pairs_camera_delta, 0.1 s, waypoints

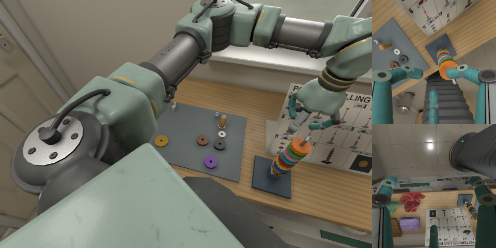R 535 243 101, 0 61 79, -67 -59 45, 142, tips 0 -82 147, 71 41 147, -71 41 147. L 316 2 506, 0 61 79, 94 26 -20, 46, tips 0 32 133, 26 -15 133, -26 -15 132. Base. Head 48 52. Camera 695, 0 -61 -79

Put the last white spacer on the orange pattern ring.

R: position x=+0 y=-1 z=+0 rotation rx=+0.0 ry=+0.1 rz=-0.1 | L: position x=-28 y=-19 z=+64 rotation rx=+0.0 ry=+6.3 rz=+8.4 grip=-2 thumb thumb_x=+0 thumb_y=+1 thumb_z=+2 index index_x=-2 index_y=+1 index_z=-1 middle middle_x=+0 middle_y=+0 middle_z=+0 | base forward=+0 left=+0 turn_left=+0.0
